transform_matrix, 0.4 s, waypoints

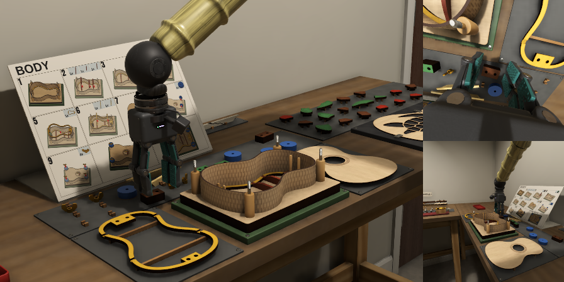R 740 18 936, -1 0 -100, 31 95 0, 52. Base. Camera -67 938 1437, 56 -76 -33, -82 -58 -4
matrix: -0.949 0.314 -0.006 0.740 0.314 0.949 -0.001 0.018 0.005 -0.002 -1.000 0.936; gripper: 0.052
base: 0.000 0.000 0.000

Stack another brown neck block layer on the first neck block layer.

matrix: -0.949 0.315 -0.005 0.739 0.315 0.949 -0.001 0.017 0.005 -0.002 -1.000 0.910
